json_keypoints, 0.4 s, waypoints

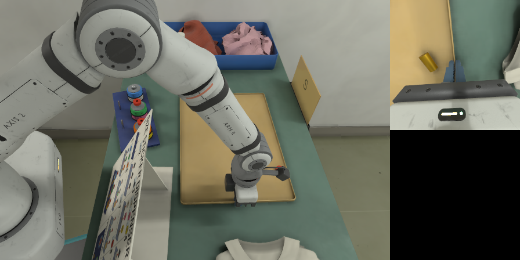R 605 -91 15, -1 0 -100, -29 -96 0, 3. Base. Camera 365 -398 720, 22 62 -75, 95 -32 1
{"arm": {"points": [606.0, -91.1, 135.2, 608.5, -79.9, 15.3, 602.0, -101.5, 15.2]}, "base": [0.0, 0.0, 0.000]}

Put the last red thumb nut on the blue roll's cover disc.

{"arm": {"points": [595.0, -121.4, 135.0, 598.1, -111.3, 15.0, 592.3, -130.5, 14.9]}, "base": [0.2, 0.0, 0.000]}
